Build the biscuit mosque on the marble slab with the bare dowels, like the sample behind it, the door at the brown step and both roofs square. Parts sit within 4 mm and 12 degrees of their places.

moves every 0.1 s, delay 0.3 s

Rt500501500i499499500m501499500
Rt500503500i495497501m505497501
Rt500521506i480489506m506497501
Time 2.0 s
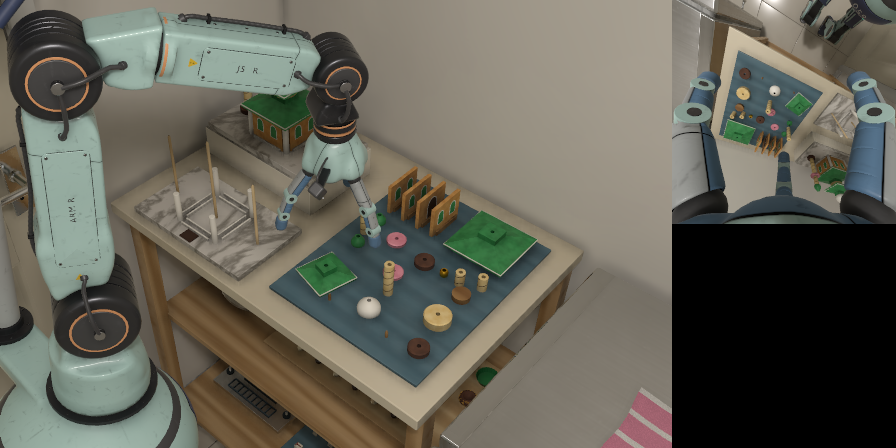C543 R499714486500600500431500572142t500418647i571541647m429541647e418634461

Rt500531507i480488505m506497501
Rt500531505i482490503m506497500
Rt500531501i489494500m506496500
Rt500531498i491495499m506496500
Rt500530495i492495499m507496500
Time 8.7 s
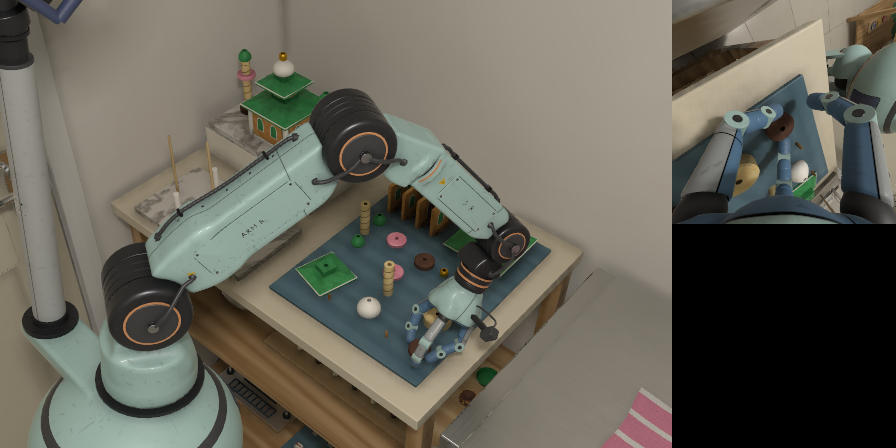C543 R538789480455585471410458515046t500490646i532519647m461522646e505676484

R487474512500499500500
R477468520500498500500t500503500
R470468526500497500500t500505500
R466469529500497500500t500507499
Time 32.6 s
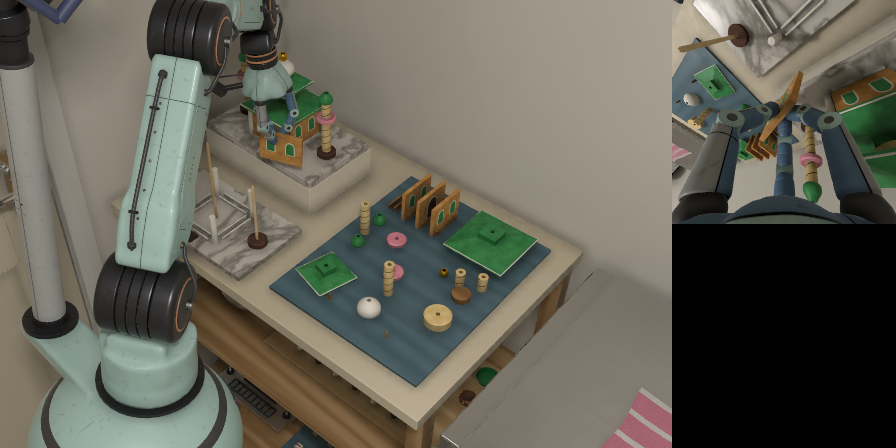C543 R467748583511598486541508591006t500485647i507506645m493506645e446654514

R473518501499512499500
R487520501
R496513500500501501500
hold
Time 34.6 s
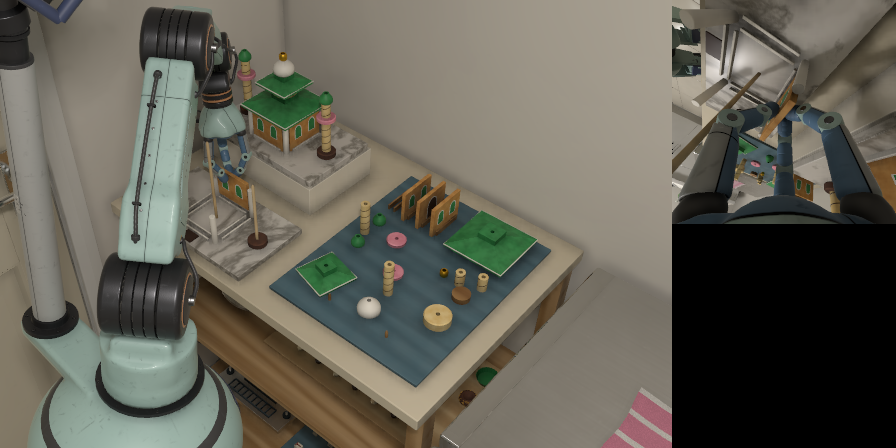C543 R447775584509596475568513572006t500485647i507506645m493506645e441667528

hold
hold
hold
Rt500502498i501499499m499499499
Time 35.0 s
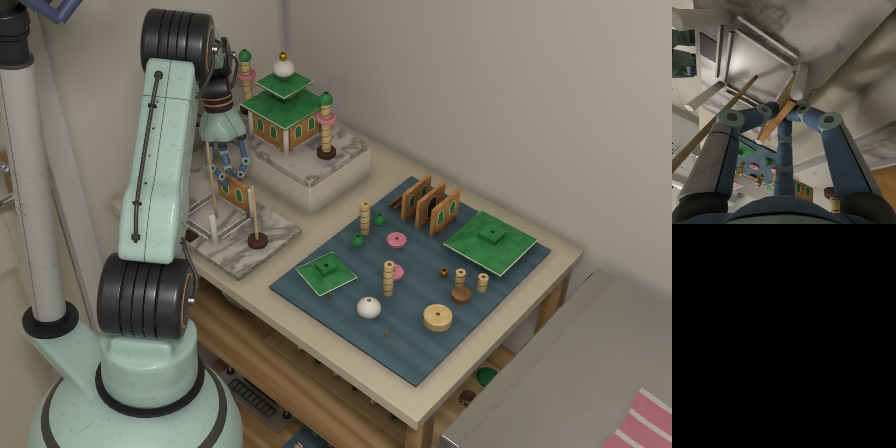C543 R447776584509596475568513572006t500485647i507506645m493506645e441667529

R500500501t500496499i508503501m492503501
R501498500t500493500i512505501m488505501
R508488499t500493500i512506501m488506501
R518478499500499500500i508504501m493504501
R532478497501491501500i503502501
R543484496503483502500
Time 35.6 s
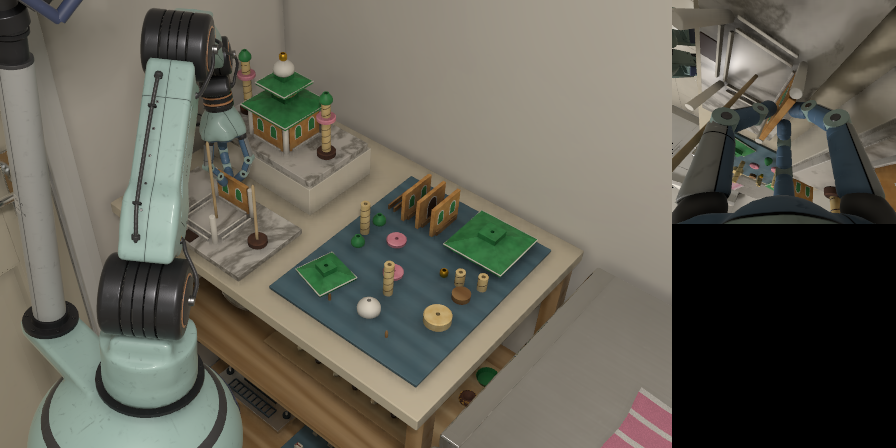C543 R448774584509596475568513572023t500479647i516510646m483510646e441666528

R547488496504480501500
R545492496503479501500
R543494496503478500500
R542495497503477500500
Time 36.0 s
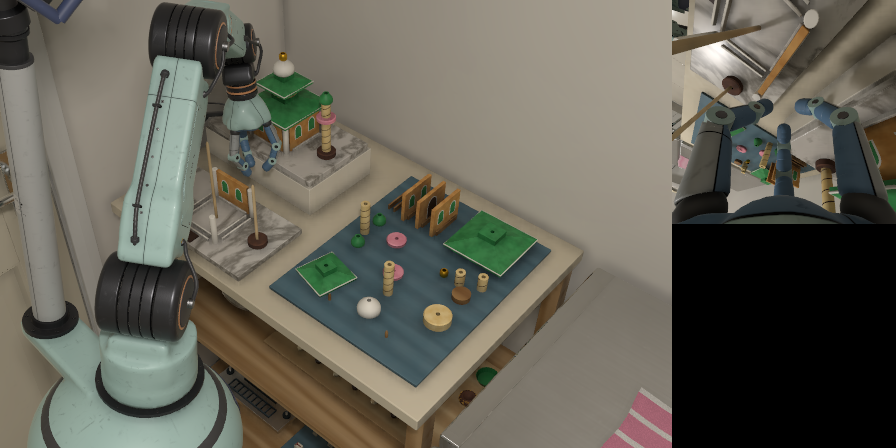C543 R465766583511598481552511585030t500477646i520512647m480511647e448661521

R540497496503477499500
R539498496503478499500
R538498497502478498500
R538499497502477498500
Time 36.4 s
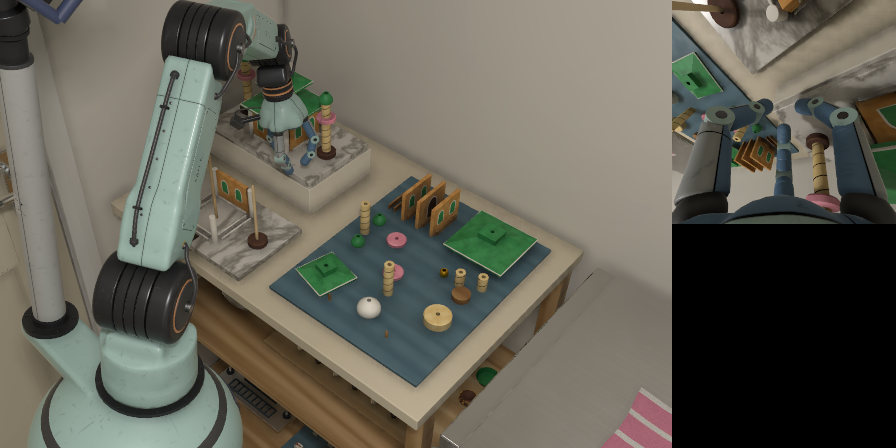C543 R484764581515598490520507598029t500477646i520512647m480512647e454658516

R538500497502478497500
R539500496502478497500
R540500496502478496500
R540501497501478496500
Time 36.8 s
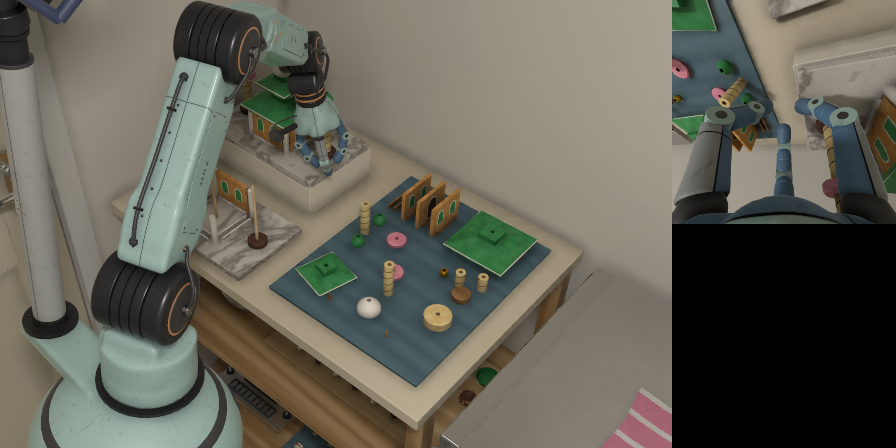C543 R501764580520598499487504599029t500477646i520512647m480512647e460657513

R540502497501478495500
R542503496501478495500
R543505496501479494500
R542507496500480494500
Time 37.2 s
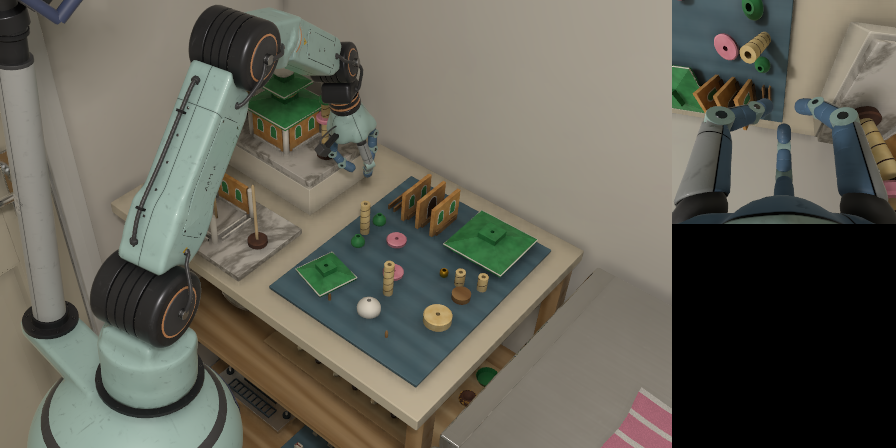C543 R518764578524597509455503589029t500477646i520512647m480512647e466658510

R534509497500484495500
R525510498500489496500
R513506499500494498500
hold
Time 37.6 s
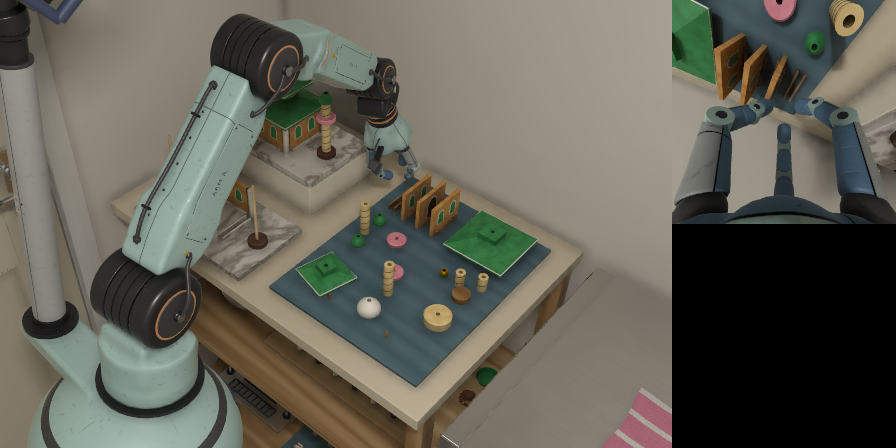C543 R536767577527595516431507572029t500477646i520512647m480512647e474662509

R500500500
hold
R500502500t500504500i495497500m504497500
R500511500
R500519500t500504500i495497500m505497500
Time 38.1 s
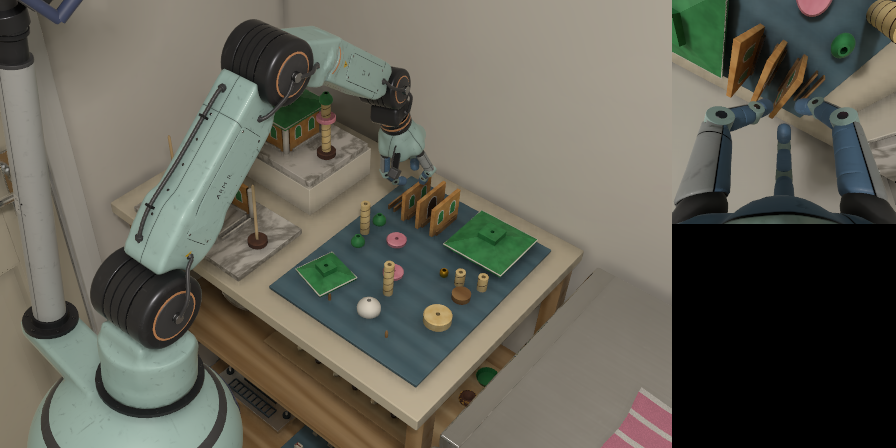C543 R539769577528594518428508569029t500477646i520512647m480512647e475663509

R500520500t500504501i495497500m505497500
R500516500t500504501i495497500m505498500
R499509499t500505500i495497500m505497500
R500502499501500499500t500506499i495497499m505497499
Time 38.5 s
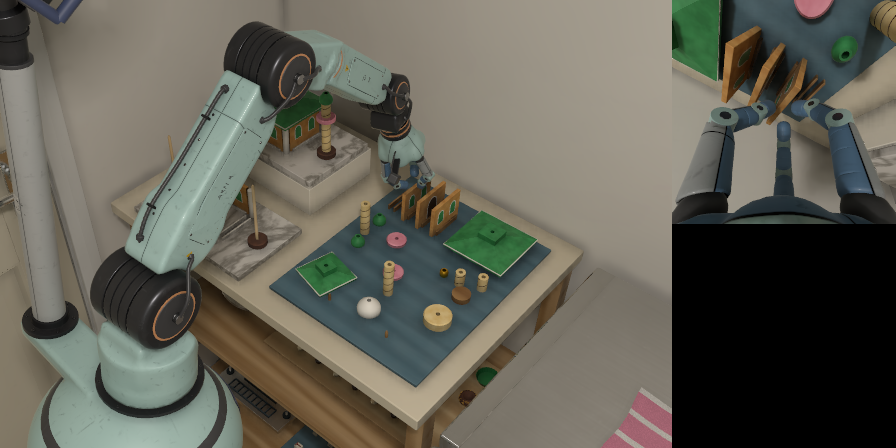C543 R539774577528594518428508569020t500481646i515509647m484509647e477666511

R500500500t500501499i495496499m505497499
Ri494496499m505497499
Rm500499499
Rt500504499i498498499m501499499
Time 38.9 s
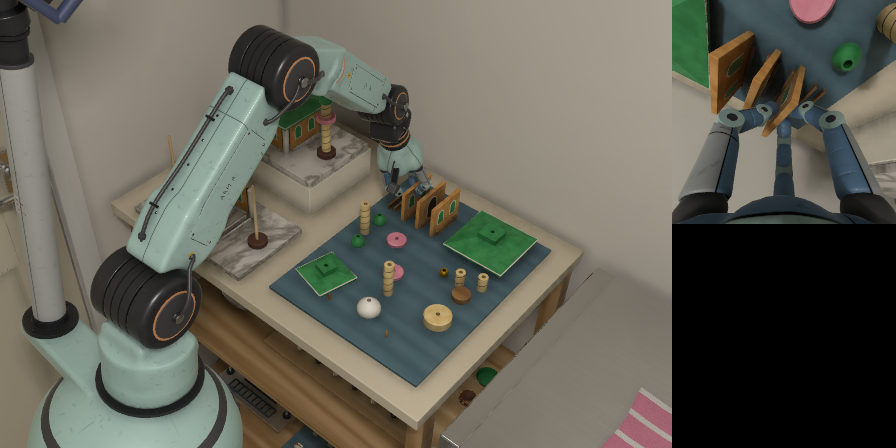C543 R539778576528594518428508569010t500485647i510507647m489507647e477667512

Rt500507497i495496496m505497497
hold
Rm505496497
hold
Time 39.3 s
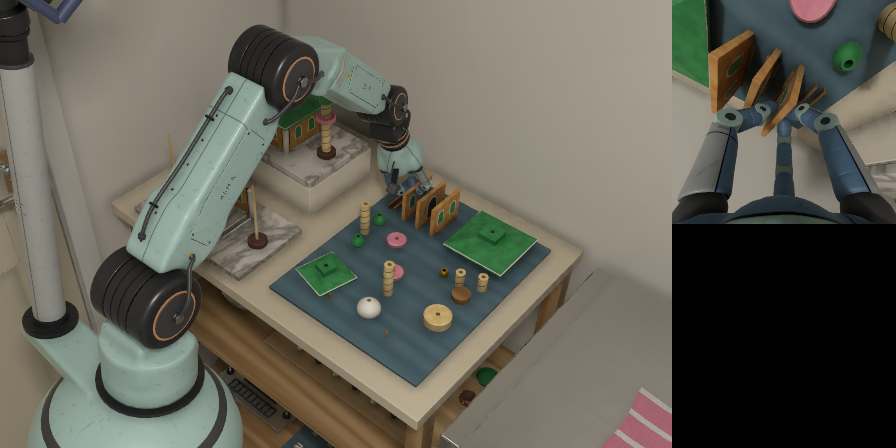C543 R539778577528594518428508569007t500484647i507505647m491506646e477667512

hold
R497487500
R491475500
R475473498
R459478497
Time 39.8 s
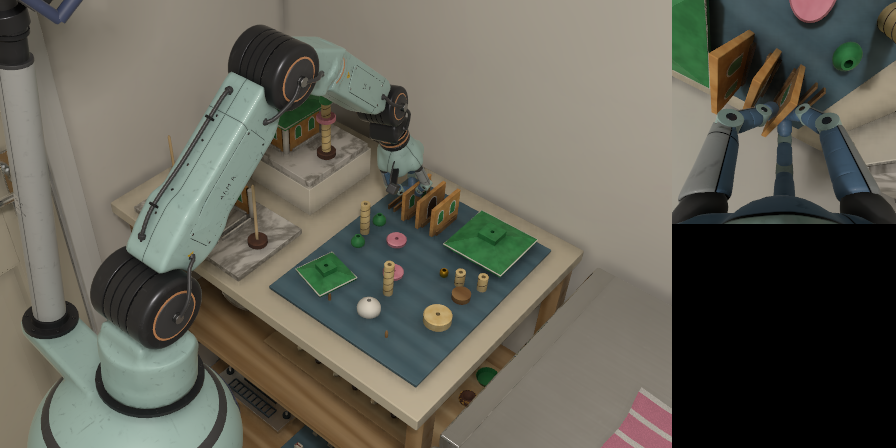C543 R539777576528594518428508569005t500485647i506505646m493505646e477666511

R451481496
R450484494
R450485493
R450486493
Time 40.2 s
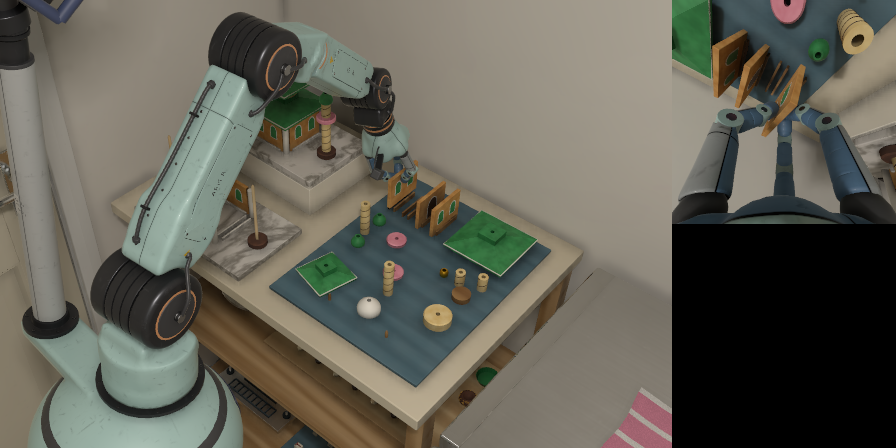C543 R526766576529594519428508569005t500485647i506505646m493505646e467656506

R450488493
R450489492
R449489491
R449490491
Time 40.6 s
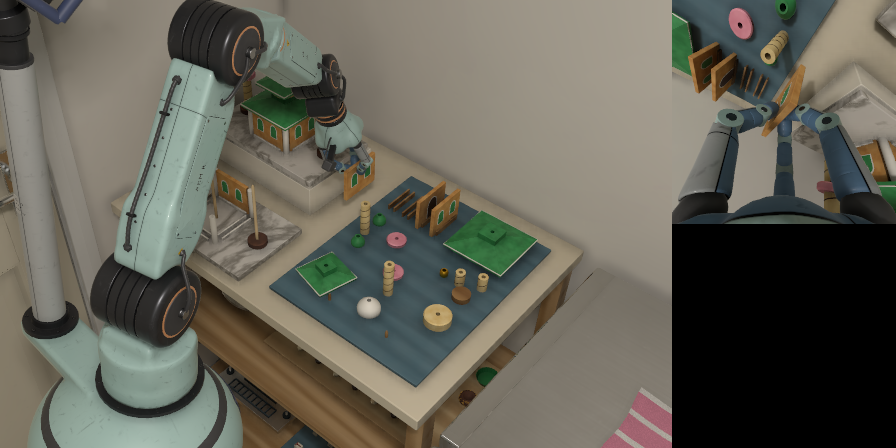C543 R504760573529594519428509569005t500485647i506505646m493505646e455647499

R449491491
R449492490499499501500
R448493489
R449495488
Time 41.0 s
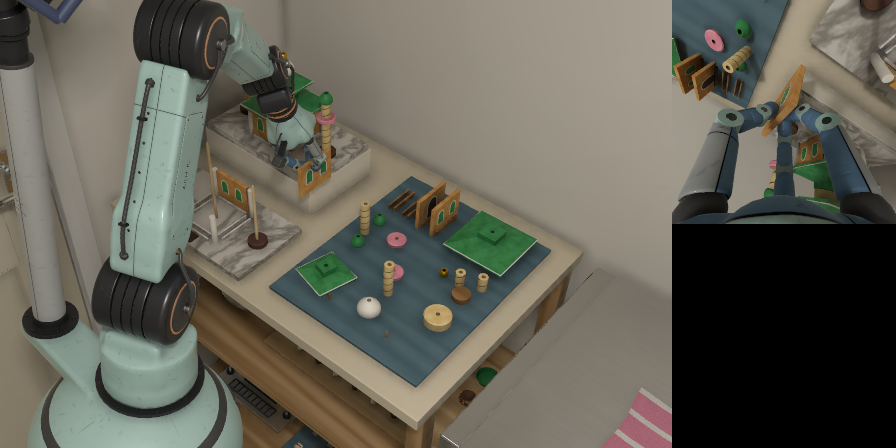C543 R482755569529594519428509569005t500485647i506505646m493505646e447642492

R452498489
R457501490
R466506492
R477510494
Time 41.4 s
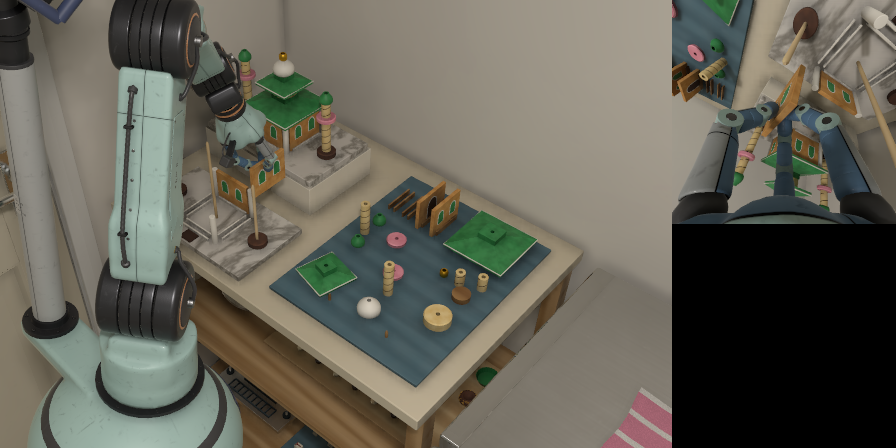C543 R460753565529594518428509568005t500485647i506505646m493505646e441639486

R489508497
hold
hold
hold
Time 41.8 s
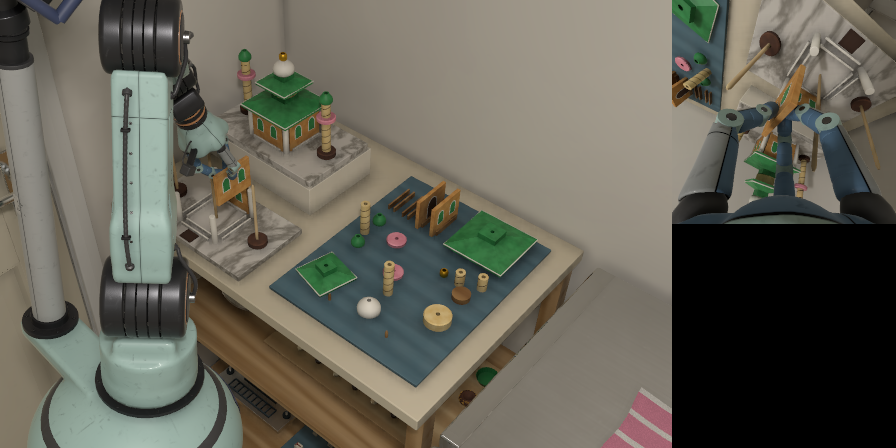C543 R447755562529594518427509568005t500485647i506505646m493505646e438639487

R500505500502501500500
R500510499503501500500
R500516499
R500520499501500499500
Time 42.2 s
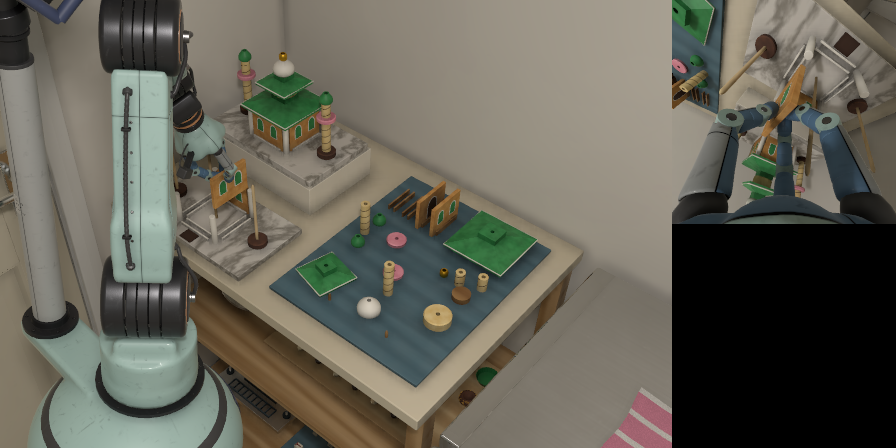C543 R447756562529594519428509568005t500485647i506505646m493505646e438639487

R500525500
R499528500
R500525500
R500520500
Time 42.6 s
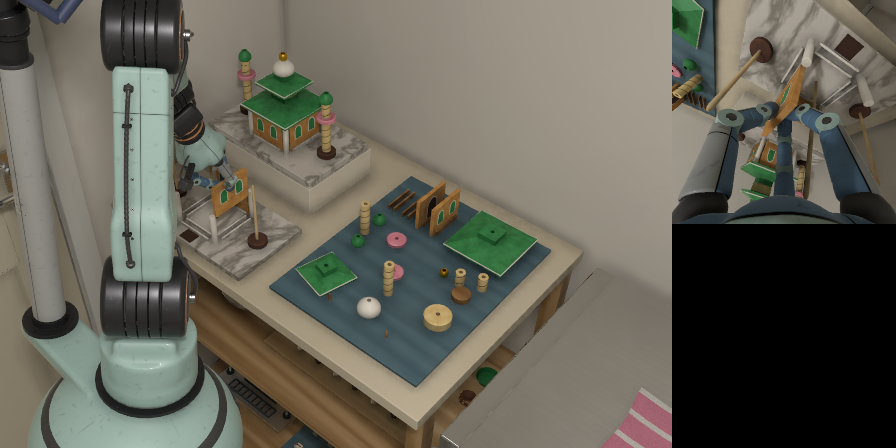C543 R447764561530593521428507569005t500485647i506505646m493505646e438641493

R500514500
R500510500
R500507500
R500505500
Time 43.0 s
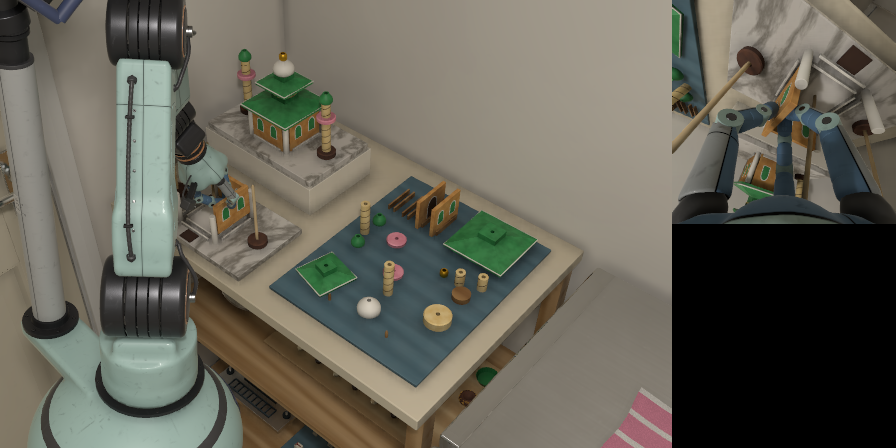C543 R447774561530593521428508569005t500485647i506505646m493505646e437645501

R500502500i497495498m503496499
hold
hold
hold
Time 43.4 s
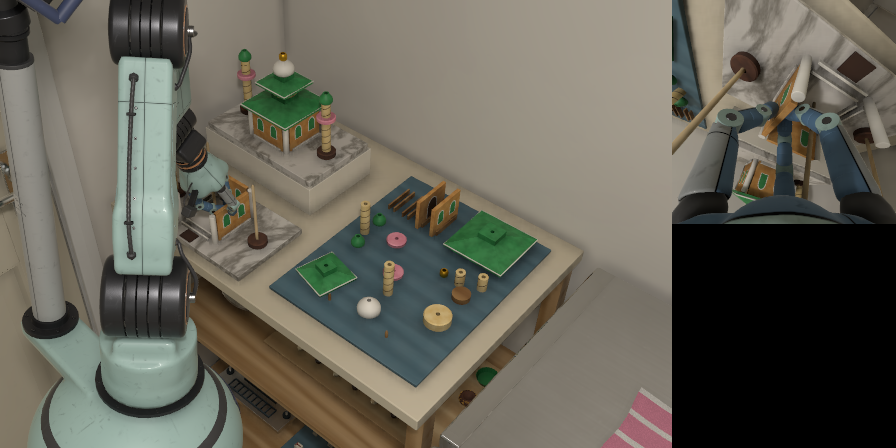C543 R447776562530593521428507569005t500485647i506505646m493505646e437646502

Rt500503499i499498499m501498499
R500500501t500501500i500501500m500500499
Rt500498500i502501500m498501500
R500497500t500496500i504502500m496502500
R500482500t500490499i512506500m488506500
R501466501t500491499i512506500m488506500
R507459504t500497499m492504500
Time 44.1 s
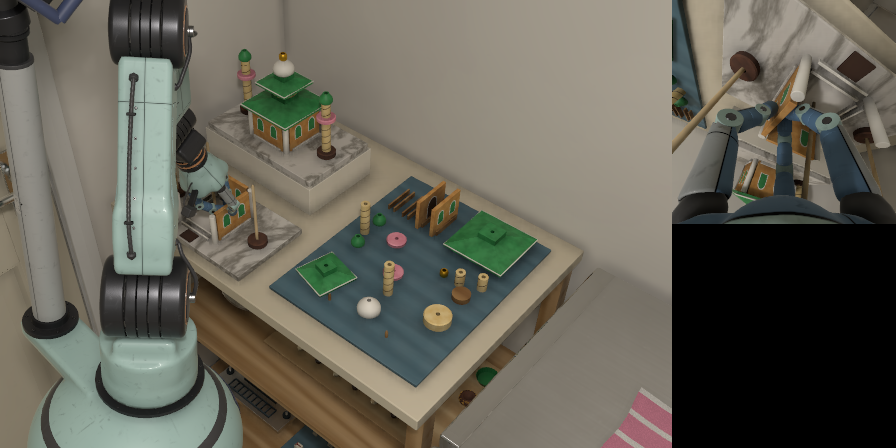C543 R447776562530593521428507569008t500483647i507506647m492506646e437645502

R516461508t500501500m496502501
R531475514
R544489516i501500500
R551498515t500501500
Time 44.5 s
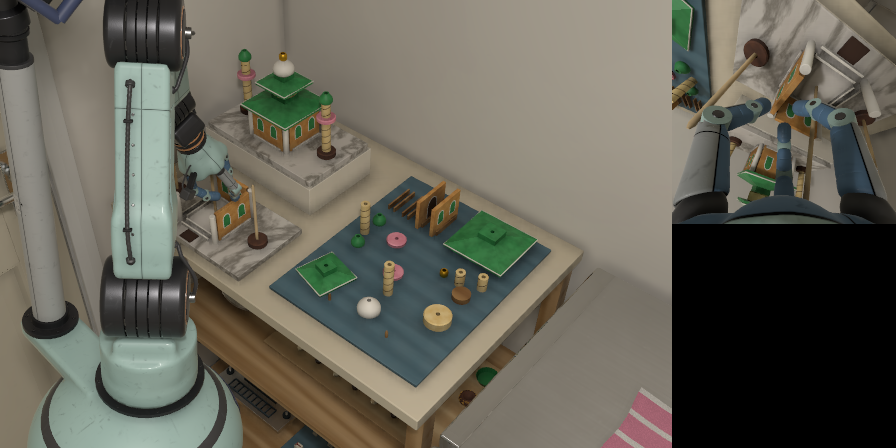C543 R449762563530593521428507569030t500475646i519511646m481511646e439640490

R552503512
R552505508
R553506507499500500500
R553506506
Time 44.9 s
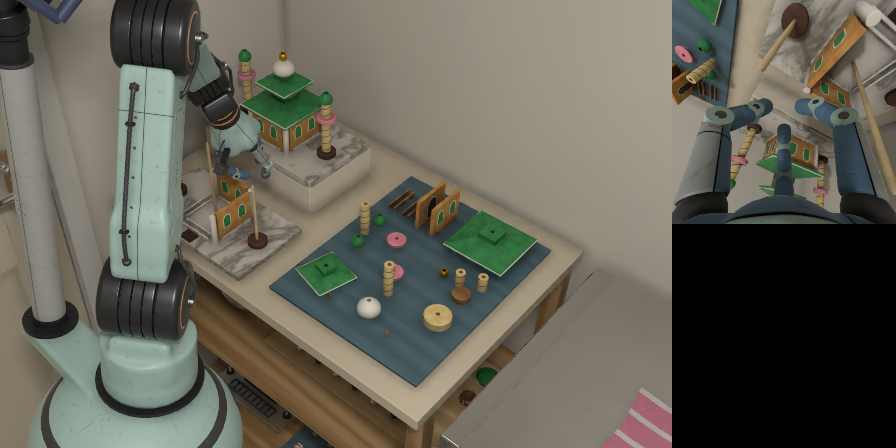C543 R468758569529593521428507569030t500477646i520512647m480512647e445642493

R553507505
R553507503
R553507502
R552507501499500499500
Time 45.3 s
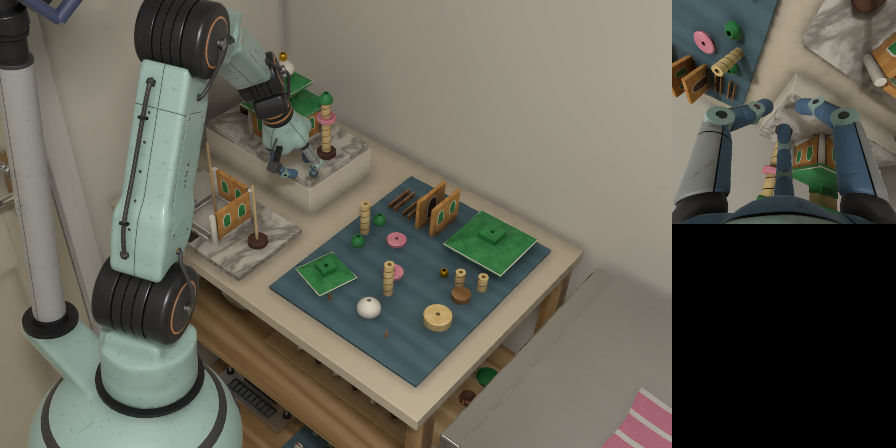C543 R491760571528594520428507569030t500477646i520512647m480512647e453646498

R553507500
R553507500
R552507499500501500500
R550508499
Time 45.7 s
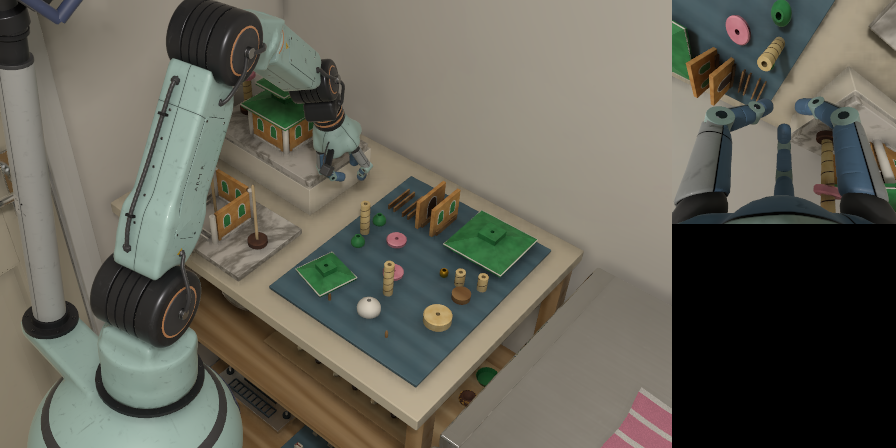C543 R514763572528594519428508569030t500477646i520512647m480512647e463652502

R546508498499500500500
R536508498
R526508498500500499500
R513505499
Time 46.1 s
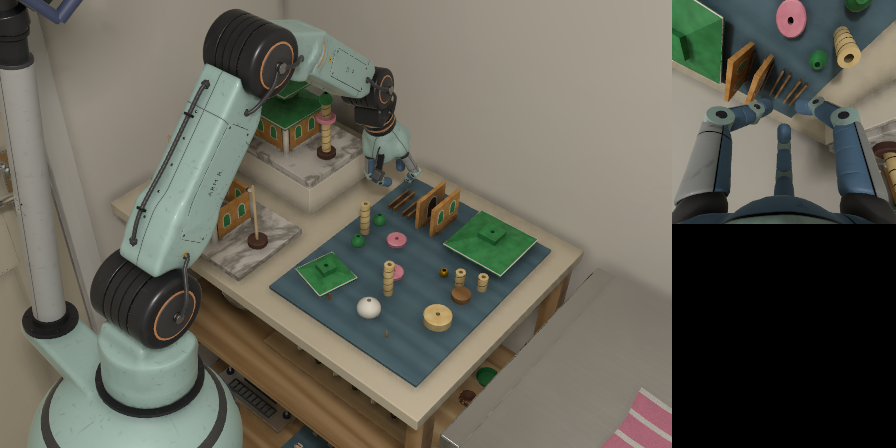C543 R536766571527594518428507569030t500477646i520512647m480512647e474660506

R504502500
hold
hold
hold
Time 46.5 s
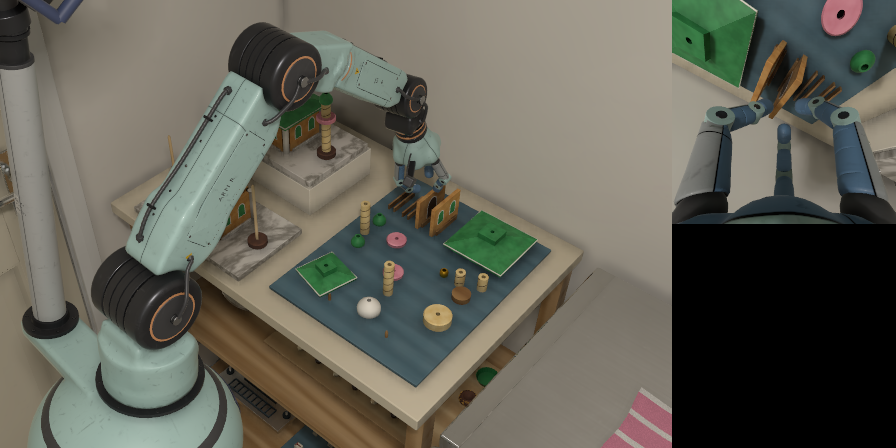C543 R546769571528594518428508569030t500477646i520512647m480512647e478663507

hold
hold
hold
R500510500t500504500i496498500m504497500
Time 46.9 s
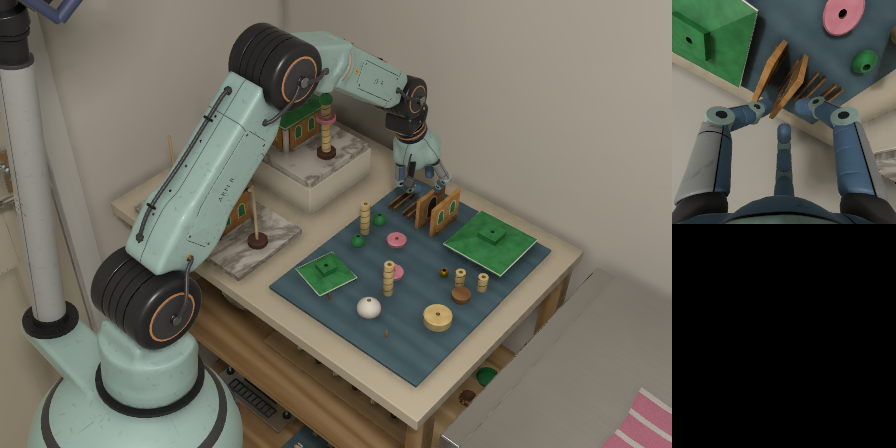C543 R546769571528594518428508569030t500477646i520512647m480512647e478663507

R499520500m505497500
R500521500t500504500i496497500
R500515500t500504500i496497500m505497500
R500508500t500504500i496497500m505497500
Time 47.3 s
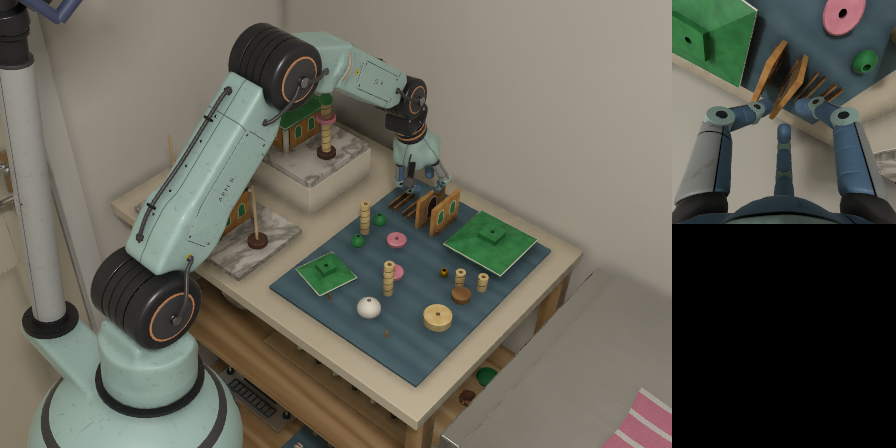C543 R546772570528594518428508569026t500479646i518511647m482511647e479665508

R500502500t500504500i496498500m505497500
Rt500504500i495498500m505497499
Rt500499500i495497500m505497499
Rt500499500i495497500m501499500
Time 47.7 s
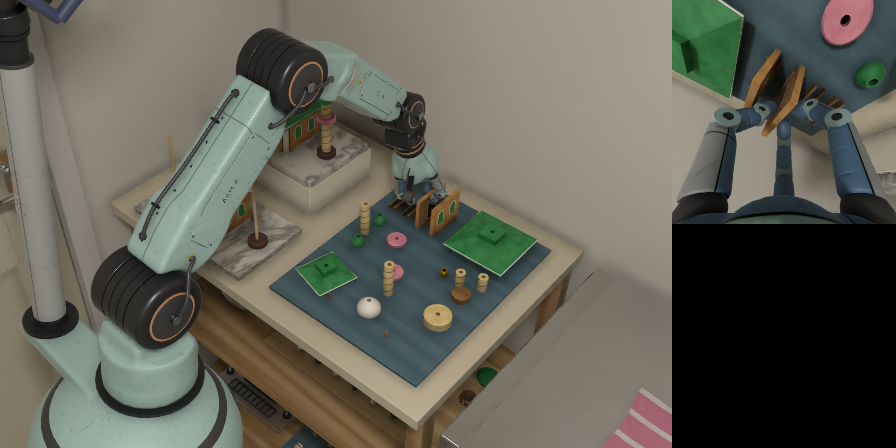C543 R546778571528594518428508569015t500484646i514508647m487507647e480667509

Ri495496500
Ri495496500m499500500
Rt500502499i497498498m503498499
Rt500506497i494496495m507496496
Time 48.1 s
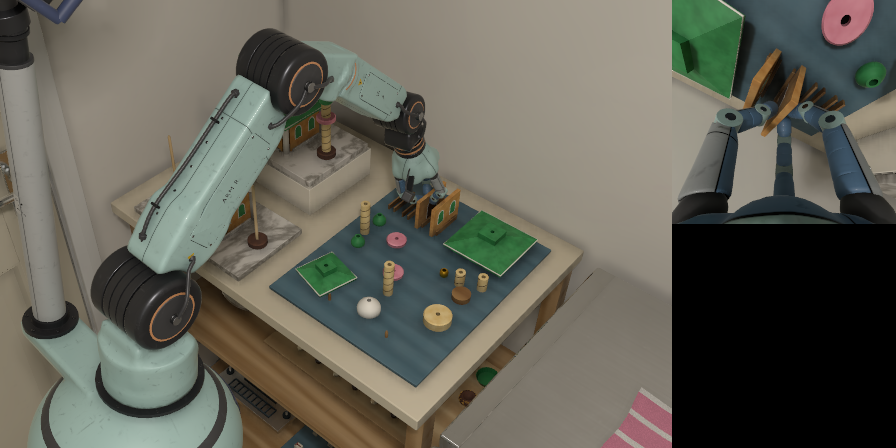C543 R546777571528594518428508569010t500483647i509506647m490506647e480667509

hold
Rt500506498i496496497m505497497
Rm504497498
R500497500
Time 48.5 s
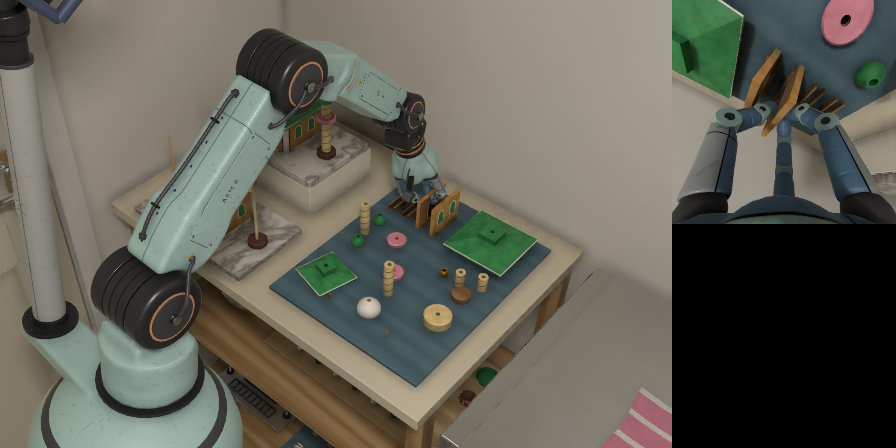C543 R546778571528594518428508569006t500484646i506505646m492505646e480667509

R498484499500502500500
R494468498500504501500
R483461495500508502500
R472460492500512503500
